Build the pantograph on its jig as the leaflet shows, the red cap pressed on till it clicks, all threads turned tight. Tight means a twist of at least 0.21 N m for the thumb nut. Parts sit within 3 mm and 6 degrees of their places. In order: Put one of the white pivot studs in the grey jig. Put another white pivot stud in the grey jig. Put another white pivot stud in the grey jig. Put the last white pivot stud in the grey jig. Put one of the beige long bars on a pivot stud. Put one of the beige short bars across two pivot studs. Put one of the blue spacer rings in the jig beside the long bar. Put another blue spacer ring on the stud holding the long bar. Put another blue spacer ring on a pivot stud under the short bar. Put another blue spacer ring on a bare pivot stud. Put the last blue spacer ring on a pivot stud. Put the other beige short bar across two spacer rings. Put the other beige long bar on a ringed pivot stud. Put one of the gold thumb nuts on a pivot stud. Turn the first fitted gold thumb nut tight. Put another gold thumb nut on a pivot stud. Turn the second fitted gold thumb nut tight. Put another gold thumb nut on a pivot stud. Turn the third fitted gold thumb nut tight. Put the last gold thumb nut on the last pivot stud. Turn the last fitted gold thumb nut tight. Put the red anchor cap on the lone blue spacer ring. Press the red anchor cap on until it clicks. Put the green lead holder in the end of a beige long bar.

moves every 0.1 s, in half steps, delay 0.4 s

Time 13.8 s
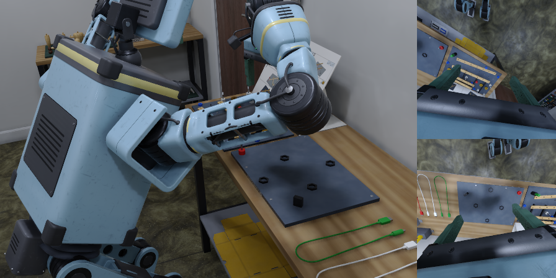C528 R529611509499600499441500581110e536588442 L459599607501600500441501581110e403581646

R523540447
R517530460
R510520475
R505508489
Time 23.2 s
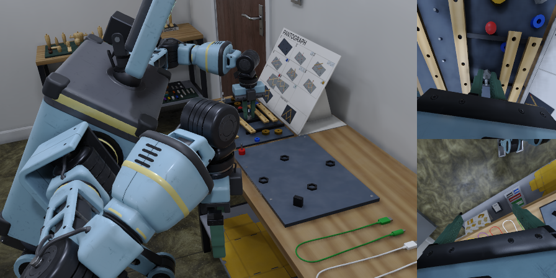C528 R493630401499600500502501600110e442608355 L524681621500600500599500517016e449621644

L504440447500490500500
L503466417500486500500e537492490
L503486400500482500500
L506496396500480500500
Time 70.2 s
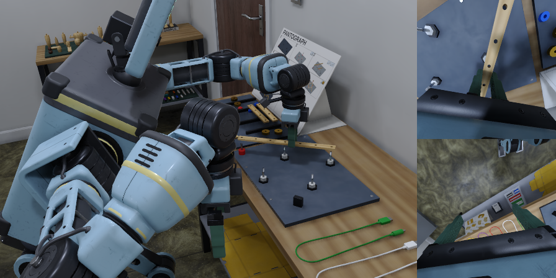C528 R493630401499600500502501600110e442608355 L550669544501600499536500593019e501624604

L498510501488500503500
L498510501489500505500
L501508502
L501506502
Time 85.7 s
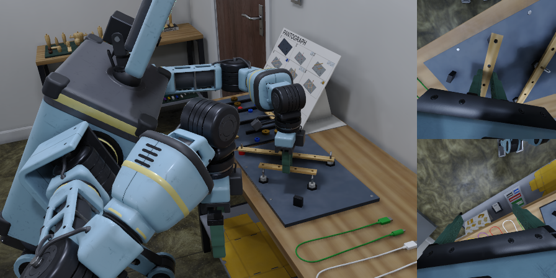C528 R493630401499600500502501600110e442608355 L541670510500600499535501594019e510624581

L499508503484500505500
L501510502484500505500
L500510500
L500512500
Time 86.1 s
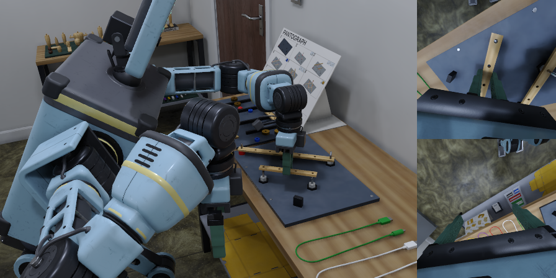C528 R494630401499600500502500600110e442608355 L541672510497599490535511593019e509627585

L500508500511500495500
L500508500522500493500
L500512500522500493500
L500500500500500500500
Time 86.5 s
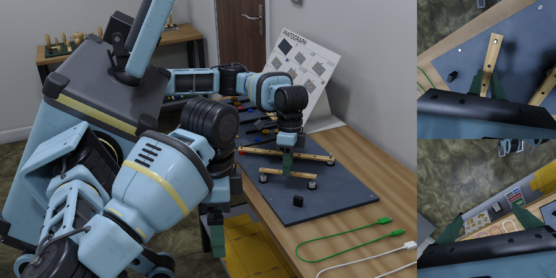C528 R494630401499600500502501600110e442608355 L541674510494598481535520592019e507631588

hold
hold
hold
hold
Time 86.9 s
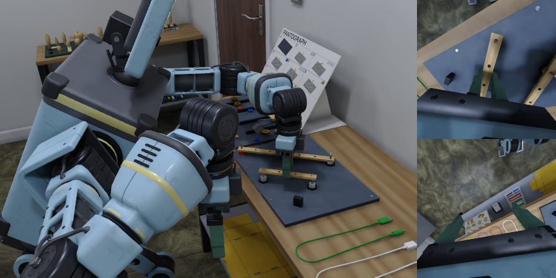C528 R493630401499600500502500600110e442608355 L541674510498600492535508593019e509628585

hold
hold
L501500502508500497500
L502498499519500492500
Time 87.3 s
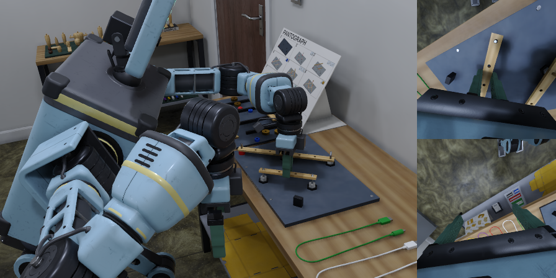C528 R493630401499600500502501600110e442608355 L541674510496599488535512593019e509629586

L502494499524500489500
L500492500521500491500
L500496500521500491500
L499500498525500491500
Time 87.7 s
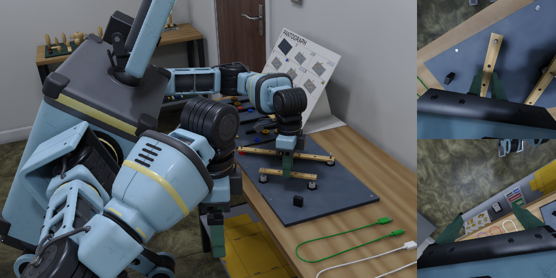C528 R494630401499600499502501600110e442608355 L541674510498600492535508593019e509629585

L498504497522500493500
L501506497
L501508502496500501500
L499508503484500505500
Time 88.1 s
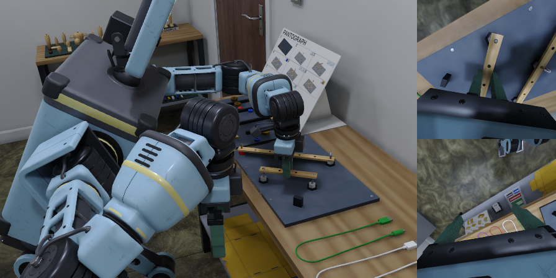C528 R493630401499600499502501600110e442608355 L541673510505599509535490593019e511625579

L501508502478500507500
L501510502483500507500
L500512500489500505500
L499512498492500503500
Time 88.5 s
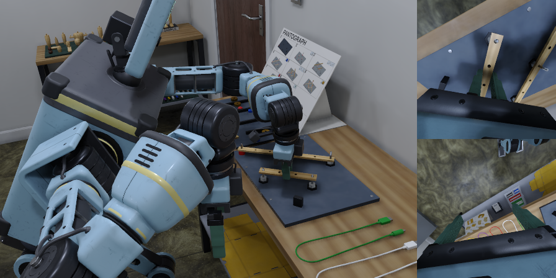C528 R493630401499600500502501600110e442608355 L541674510506599514535485593019e511624575

L498512501494500502500
L498510501494500502500
L500508500
L500508500
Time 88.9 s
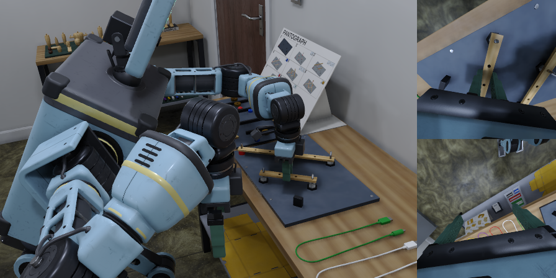C528 R493630401499600500502500600110e442608355 L541677510502600502535497594019e510628580

hold
hold
hold
L500502500500500500510
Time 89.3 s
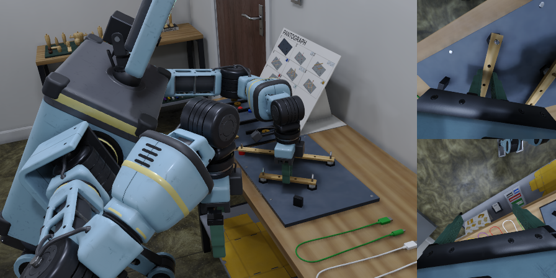C528 R493630401499600500502501600110e442608355 L541679510501600499535501594019e509630582

L500502500500500500509e502492499
hold
hold
L500488500
L502464499
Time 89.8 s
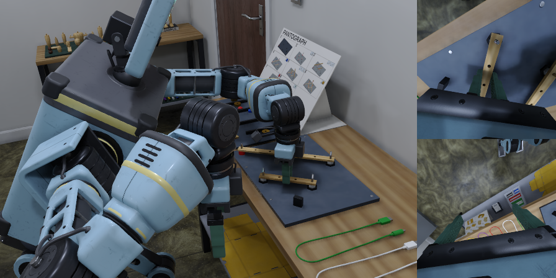C528 R493630401499600500502501600110e442608355 L541679510501600499535501594026e509630582

L498444508500498500500
L493438529501492502500
L490446554501484502500
L484470582500478500500
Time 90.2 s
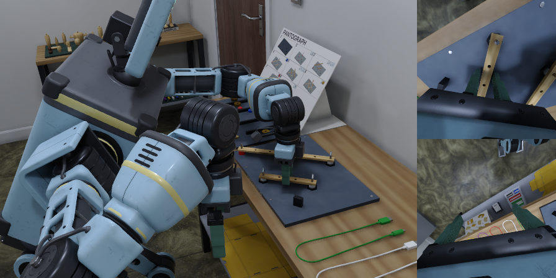C528 R494630401499600499502501600110e442608355 L541678510501600499535501594028e510629582

L480490601500472500500e463496594
L477498606499470503500e456498593
L478498605501470502500e449502591
L478500605500470500500e443502588
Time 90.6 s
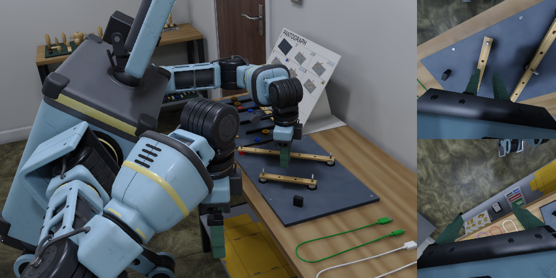C528 R493630401499600500502500600110e442608355 L540666516501600499529501596028e509623587

L478502605500470500500e438496584
L478502605501472502500
L478502605501472502500
L479504602501472502500
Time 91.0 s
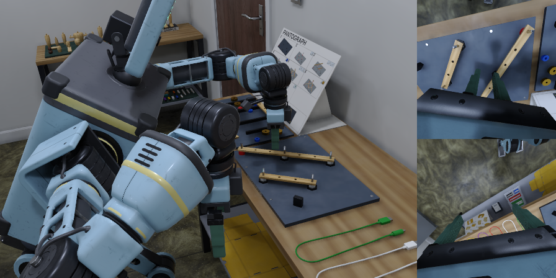C528 R493630401499600500502500600110e442608355 L536665539501600499508501600028e499623607

L481512591500474500503
L486530574500478500500
L490540550500486500500
L495536522
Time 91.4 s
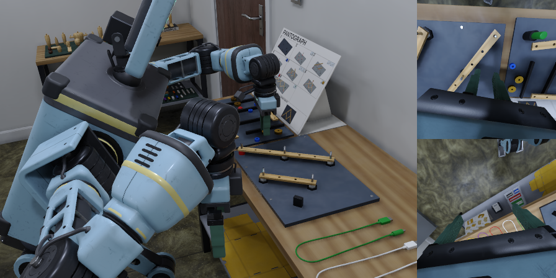C528 R493630401499600500502500600110e442608355 L531665562501600499486501599028e485623624

L499526506
hold
hold
hold
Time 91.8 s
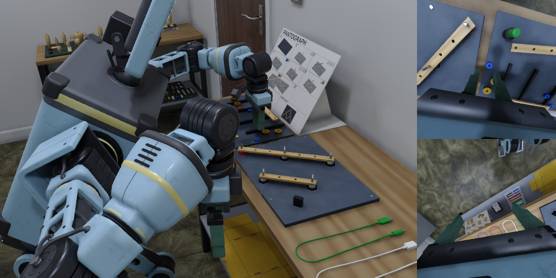C528 R493630401499600500502500600110e442608355 L528671578501600499470502595031e473624634

hold
hold
hold
hold
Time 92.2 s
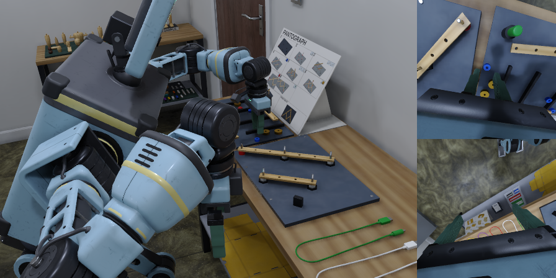C528 R493630401499600500502501600110e442608355 L528674579501600499470501595031e472625634

L497514499
L494530499
L496536501
L498532501
L500526500
L500518500
hold
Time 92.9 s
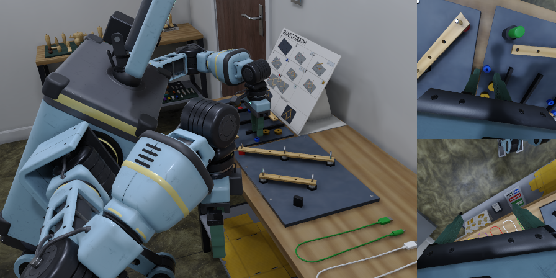C528 R493630401499600500502501600110e442608355 L527677579501600499470501595031e471626634

hold
L500500500501500502469
hold
hold
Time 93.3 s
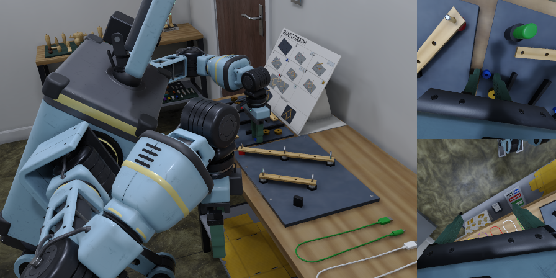C528 R494630401499600500502501600110e442608355 L527683579501600499470501595031e471628634

hold
hold
hold
hold
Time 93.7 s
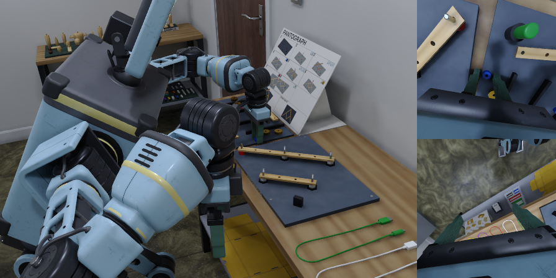C528 R493630401499600500502501600110e442608355 L527683579500600499470501595031e471628634

hold
L500496500
L500476500e499484503
L498452497
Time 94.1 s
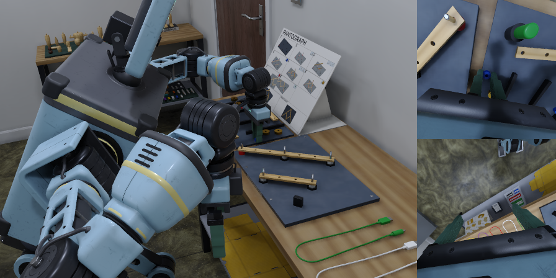C528 R493630401499600500502501600110e442608355 L527683579500600499470501595017e471628634

L492434488
L484430472
L468450447500500500500
L456476429
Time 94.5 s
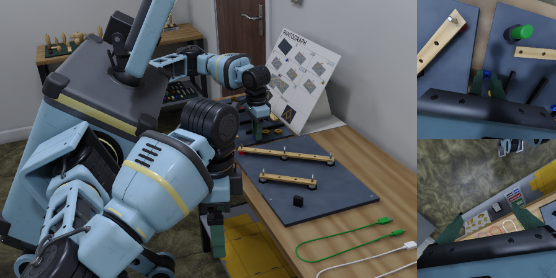C528 R494630401499600499502501600110e442608355 L527679579500600499470501595017e471627634

L454494427
L461504437
L471510457e521500484
L484512475
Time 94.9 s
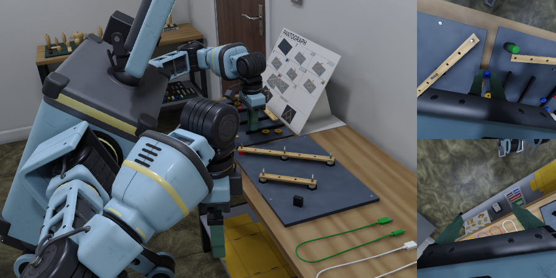C528 R493630401499600499502501600110e442608355 L521667570501600499470501595017e474623633

L492508488
L498504497
hold
hold
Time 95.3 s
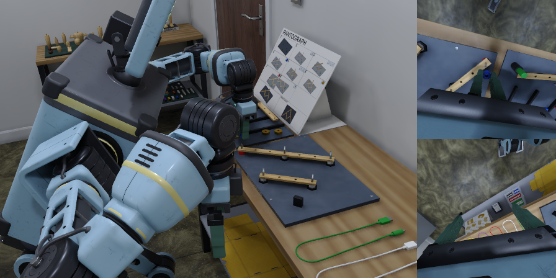C528 R494630401499600499502501600110e442608355 L514668559500600500470500595017e480624629

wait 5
L500502500
L497506499
L496510498
L496510498
L496510498
